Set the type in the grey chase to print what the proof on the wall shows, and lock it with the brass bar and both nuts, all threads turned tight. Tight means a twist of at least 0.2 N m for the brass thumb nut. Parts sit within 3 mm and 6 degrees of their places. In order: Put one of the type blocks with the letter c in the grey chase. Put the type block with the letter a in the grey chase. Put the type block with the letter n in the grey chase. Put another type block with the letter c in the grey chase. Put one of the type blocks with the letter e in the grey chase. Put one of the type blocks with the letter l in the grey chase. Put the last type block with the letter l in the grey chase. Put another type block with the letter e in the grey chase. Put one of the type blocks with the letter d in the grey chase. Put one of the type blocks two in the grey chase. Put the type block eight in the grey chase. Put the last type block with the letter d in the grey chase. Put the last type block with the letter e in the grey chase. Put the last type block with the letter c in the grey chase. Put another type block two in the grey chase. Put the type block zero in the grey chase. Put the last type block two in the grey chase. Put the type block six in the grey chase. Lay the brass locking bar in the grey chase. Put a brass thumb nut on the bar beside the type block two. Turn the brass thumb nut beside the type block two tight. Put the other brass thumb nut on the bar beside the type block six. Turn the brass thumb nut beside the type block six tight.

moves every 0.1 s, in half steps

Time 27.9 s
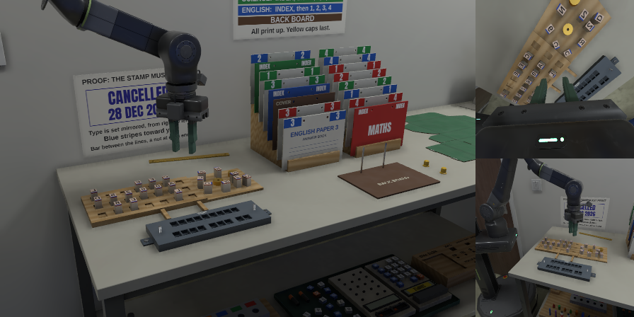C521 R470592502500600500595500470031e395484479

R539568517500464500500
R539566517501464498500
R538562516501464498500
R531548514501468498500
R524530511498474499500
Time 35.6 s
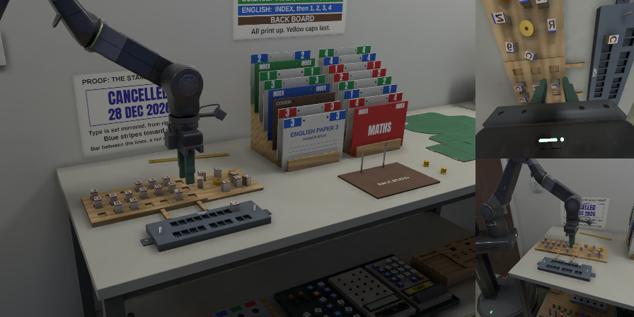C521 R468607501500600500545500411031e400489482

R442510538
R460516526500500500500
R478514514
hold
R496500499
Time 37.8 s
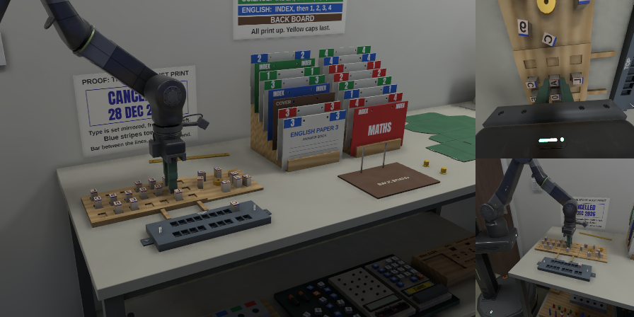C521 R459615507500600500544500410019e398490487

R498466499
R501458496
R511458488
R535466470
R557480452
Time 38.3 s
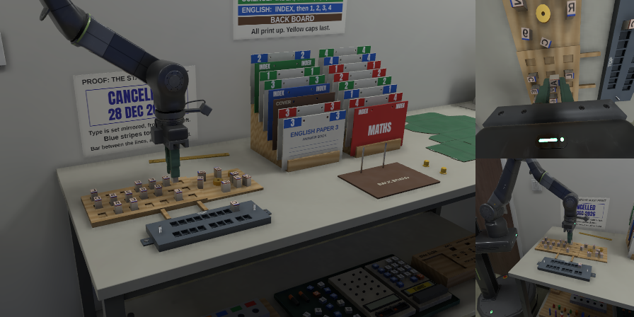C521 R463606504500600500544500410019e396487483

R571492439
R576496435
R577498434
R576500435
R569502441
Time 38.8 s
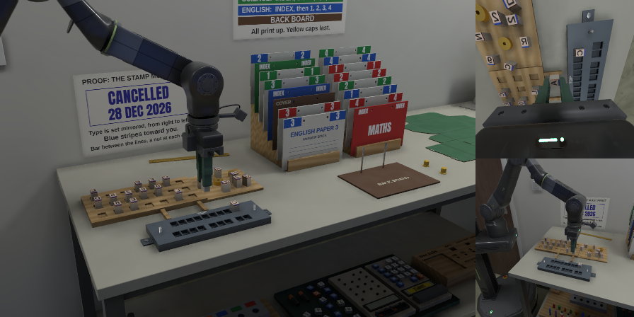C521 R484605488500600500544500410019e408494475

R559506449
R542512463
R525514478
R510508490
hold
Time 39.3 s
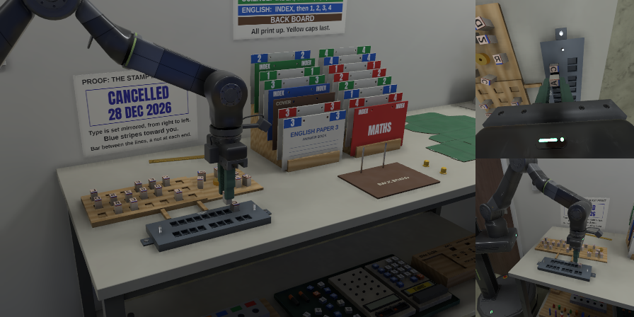C521 R494608479500600500544500410019e416500471

hold
R497498501
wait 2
R497510501500498500500
R497522501
R497526501
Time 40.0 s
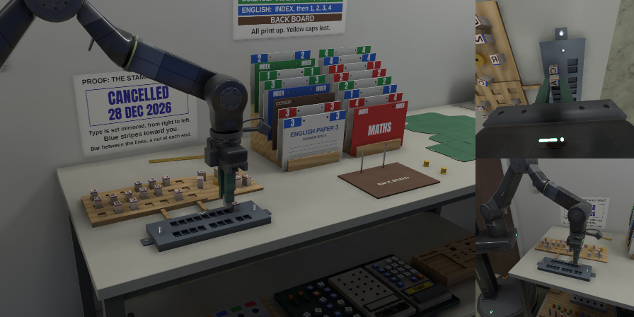C521 R494610479500600500545500411019e417501471

R497520501
R497516501
R498514499
R498508499
hold
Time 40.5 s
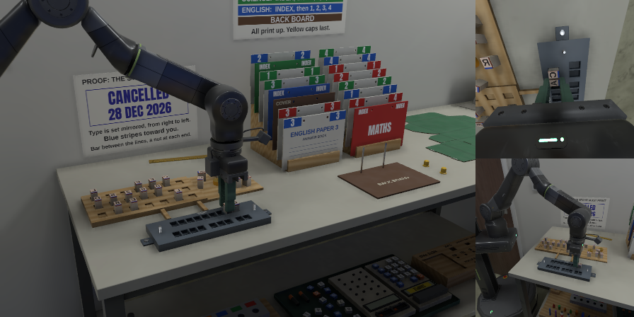C521 R494615479500600500545500411019e418504472

hold
R497498501501500498512
hold
hold
hold
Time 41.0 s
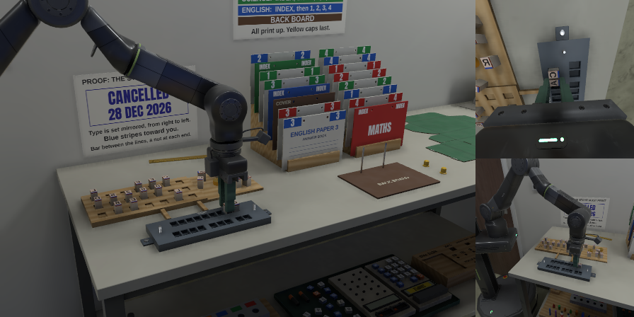C521 R494615479500600500545500411028e418503472

hold
hold
R496490499
R496474499
R497462512498488499500
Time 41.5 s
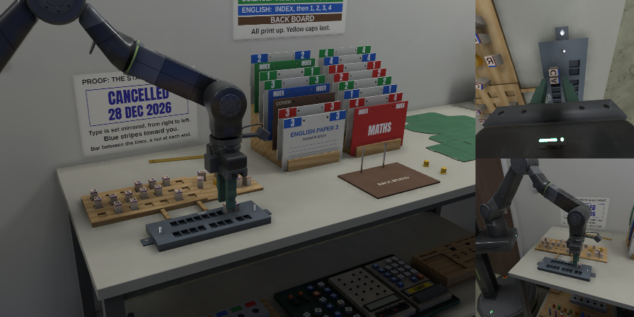C521 R494612479500600500546500411031e417502472

R495462533498464499500
R492474548500438500500
R492484550499418502500
R494492552500410500500
R491498552500406500500
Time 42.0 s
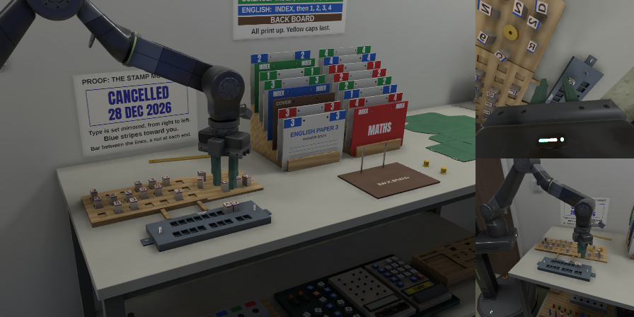C521 R493607492500600500591500458031e414501477

R491500552500406500500
R491498552500406500500
R491498552500404500500
R491498552500404500500
R493498553500406500500
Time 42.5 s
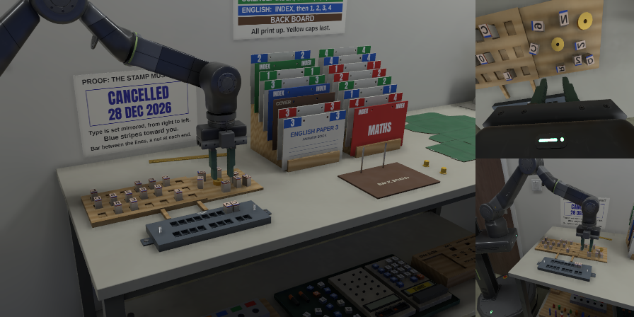C521 R491607506500600500590500544031e413503484

R491498552500406500500
R492498550500406500500
R492498550500404500500
R491500552500404500500
R491498552500406500500
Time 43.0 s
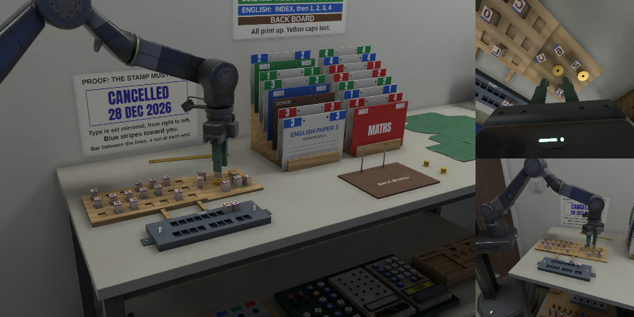C521 R489607520500600499522500597031e411506491

R491498552500410500500
R491502552502416501500
R493510546502430501500
R495516535500448500500
R494516523500468500500
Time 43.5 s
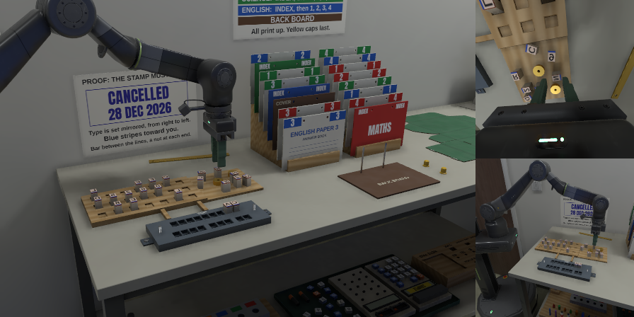C521 R488610532500600499460501592031e411511498

R496508509
hold
hold
hold
R498510499
R497520501501498498500
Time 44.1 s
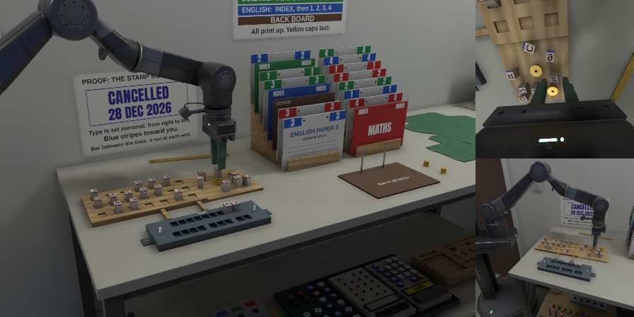C521 R488612533500600500457500590031e411512499

R497520501
R497514501500500500469
hold
hold
hold
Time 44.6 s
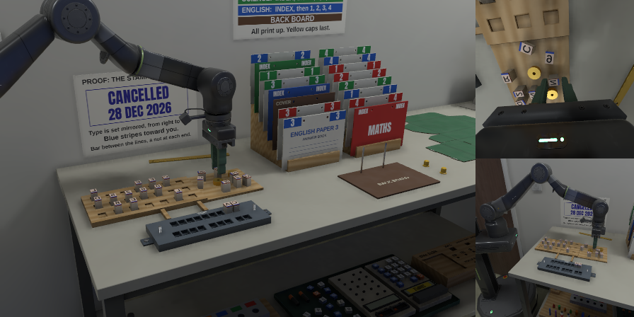C521 R488615533500600500457500590027e412514500

R497498498
hold
R498496499
R498482499
R498466499
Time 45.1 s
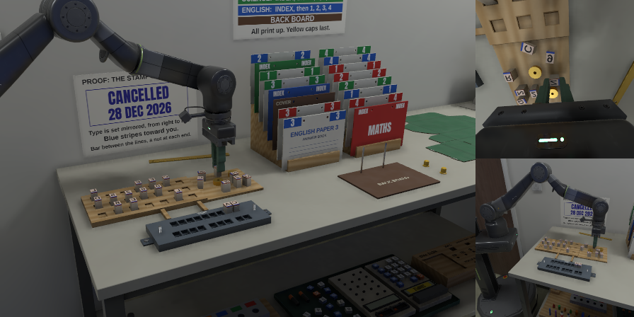C521 R488613533500600500457500590019e412513499

R497456493
R499456484500504500500
R498466467500524500500
R500480454500548500500
R500490447500572500500
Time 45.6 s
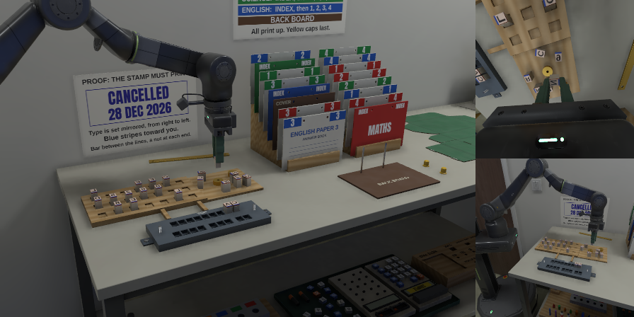C521 R488605525500600500480500598019e410507495

R500496447500588500500
R500498447498594499500
R499498448498594499500
R499498448500594500500
R500498447500594500500
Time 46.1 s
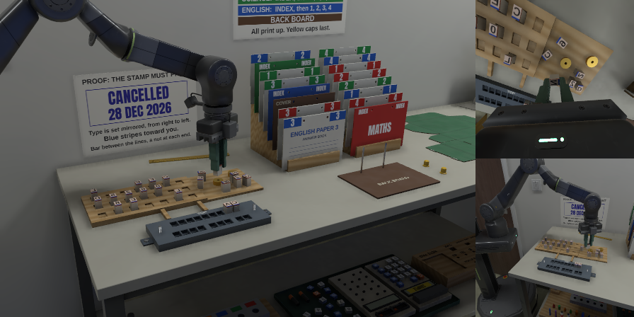C521 R489605511500600500562500578019e410502487

R500498447500596500500
R499498448500596500500
R499496448498594499500
R497498447498594499500
R500498447500596500500
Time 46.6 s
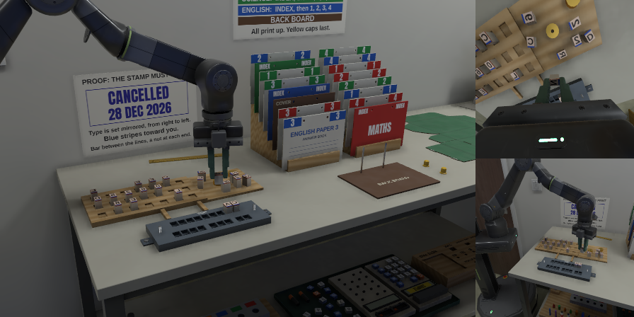C521 R489605498500600500600500510019e411499480

R500498447500596500500
R499498448500594500500
R499498448500592500500
R500502447500588500500
R499508448498580499500
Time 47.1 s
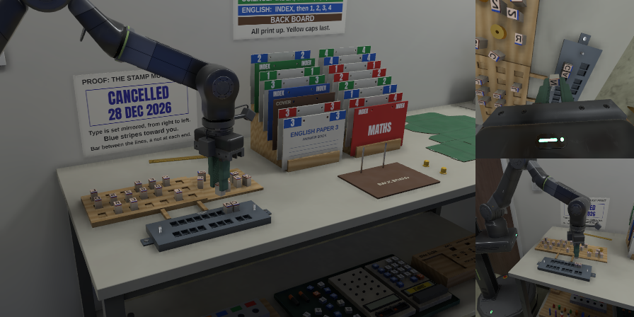C521 R490605482500600500567500425019e412497473

R498514457498562499500
R499514470500542500500
R499508484500520500500
R498502496501506498500
R497498501
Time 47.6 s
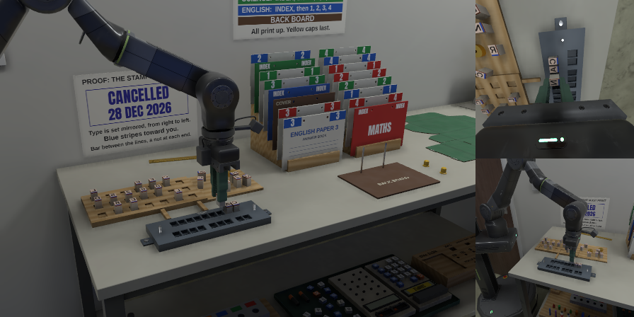C521 R490608477501600500545500410019e413497470

hold
hold
R496510499
R496522499
R496524499
R497520501
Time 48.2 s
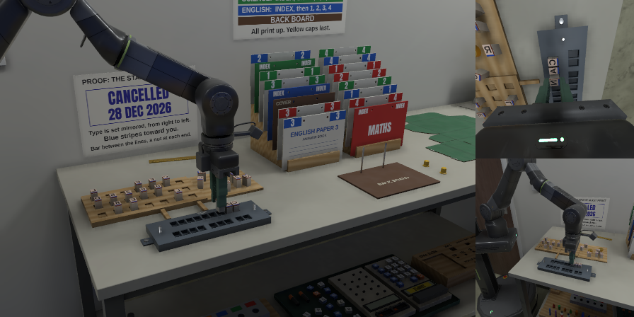C521 R490612477500600500545500411019e415499470

R497518501
R497514501
R497506501
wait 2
R498498499500500500512
hold
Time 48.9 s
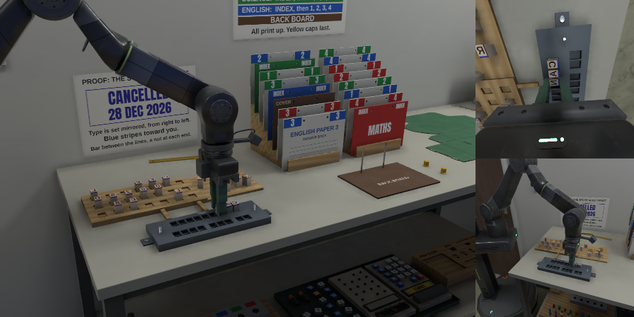C521 R490615477500600500545500411019e416500471

hold
R497498501
hold
hold
R497490501
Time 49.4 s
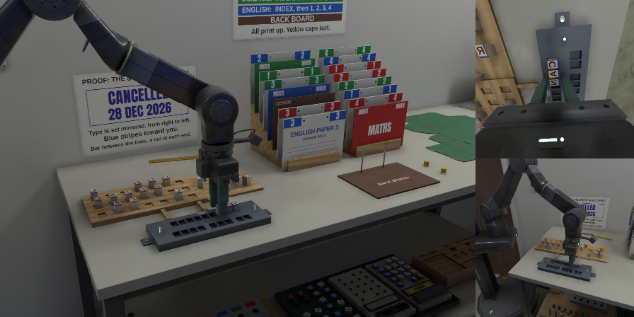C521 R490615477500600500545500411031e416500471

R498474499
R491464516500506500500
R481462545500516500500
R472472573500524500500
R468484589500526500500
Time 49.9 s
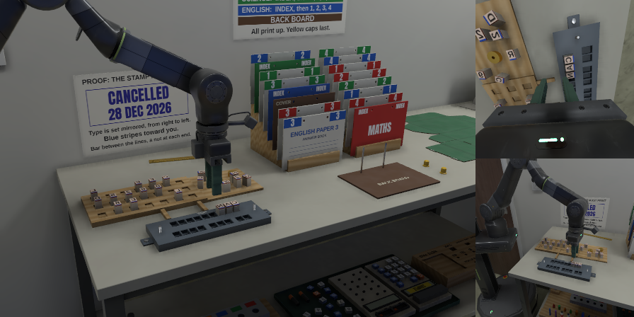C521 R486607488501600500533500406031e411496474

R465496594500526500500
R465498594500526500500
R468500589500526500500
R471504582500524500500
R475510565500524500500
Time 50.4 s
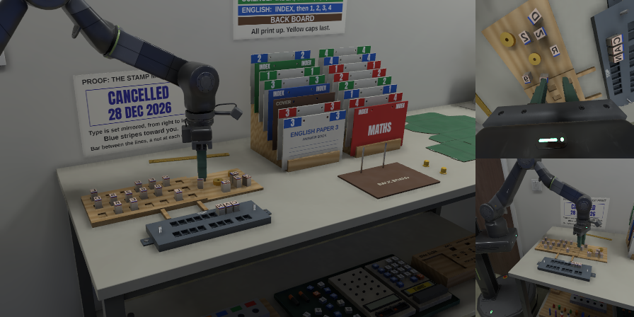C521 R478608512500600499510499400031e405497487

R482516544500526500500
R490514522502520501500
R494506508503510499500
R497500501501502498500
R498498499
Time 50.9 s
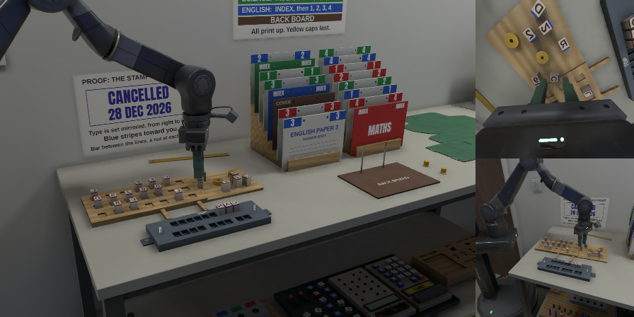C521 R476611516500600500498500400031e405498490

hold
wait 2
R498510499
R498520499
R498520499
R498514499
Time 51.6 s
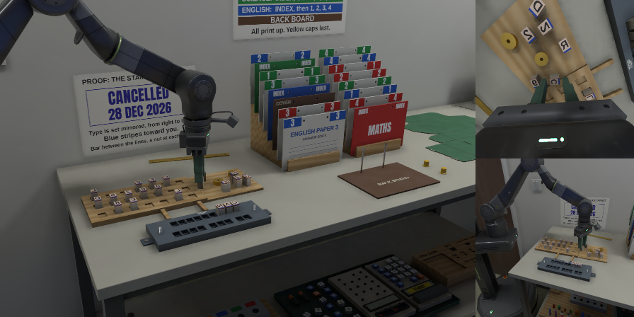C521 R476614516500600500498500400031e406500491

hold
R497500501
R497498501500500500469
hold
hold
hold
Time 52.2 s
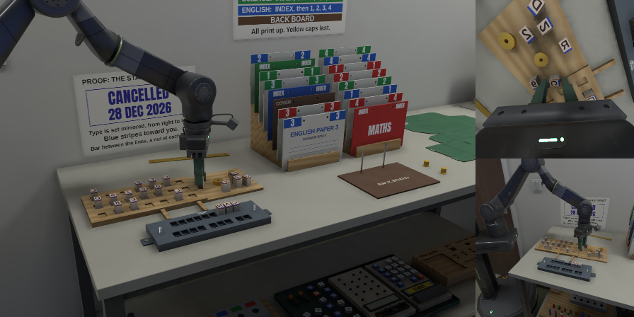C521 R476615516500600500498500400019e406500491

hold
hold
R498494499
R498482499
R498466499
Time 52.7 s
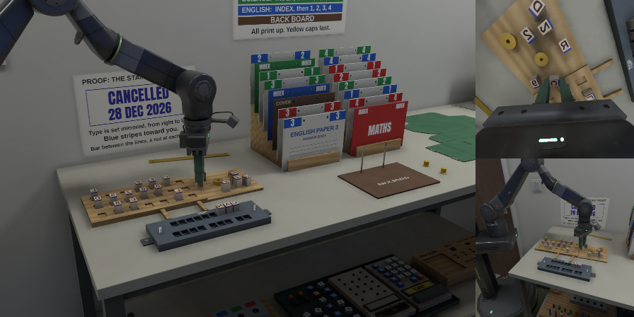C521 R476613516500600500498500400019e406500491

R499456494
R501458481500498500500
R507468454500488500500
R514480427500480500500
R518490413500476500500
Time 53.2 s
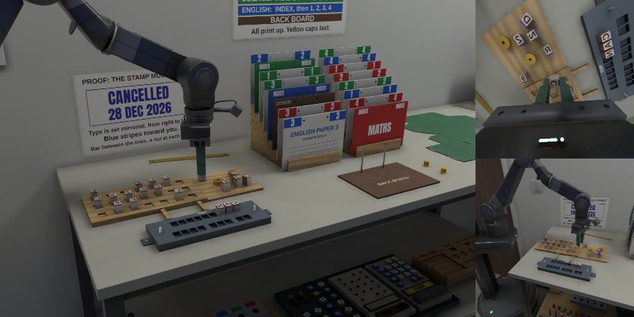C521 R479605505500600500508500400019e404495484

R518496410500474500500
R518498410499474502500
R518498413500476500500
R518502418498476499500
R513508424498474499500
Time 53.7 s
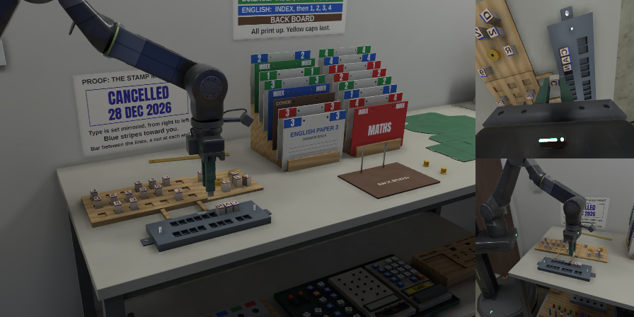C521 R485605482500600500532500405019e408493473

R510514444500474500500
R505514465500476500500
R501508484498486499500
hold
R497498501
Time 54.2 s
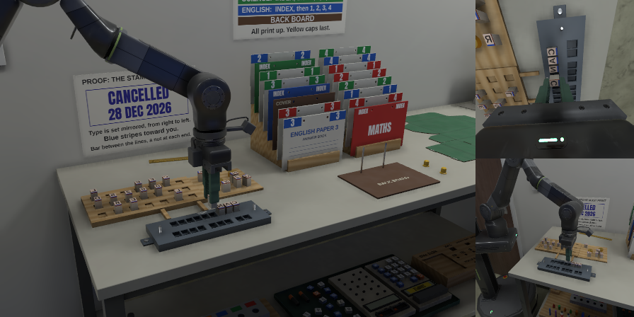C521 R486608475500600500544499410019e411495469

R497498501500500500500
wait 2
R498510499
R498522499
R497526501
R497522501
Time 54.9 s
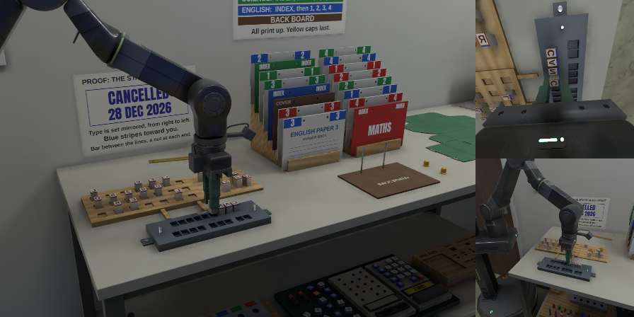C521 R486612475500600500544500410019e413496470

R497518501
R498514499
hold
R497500501
hold
hold
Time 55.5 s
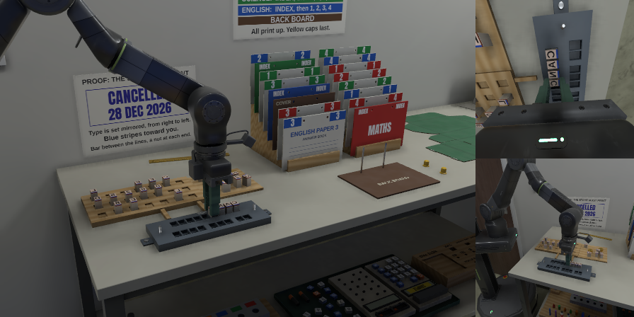C521 R486615475500600500544500410019e414498470

R498498499500500500512
hold
hold
R497498501
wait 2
R497496501
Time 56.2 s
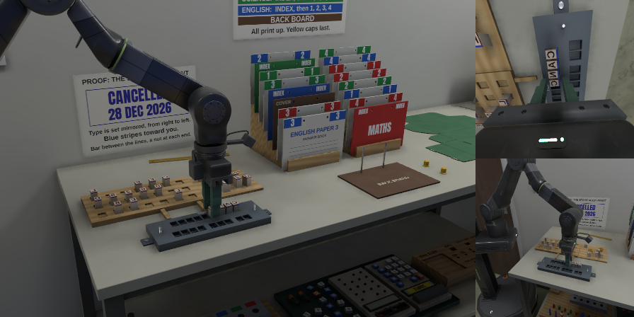C521 R486615475500600500544500410031e414498470

R497482501
R493466500
R467460506
R435466514
R419478520
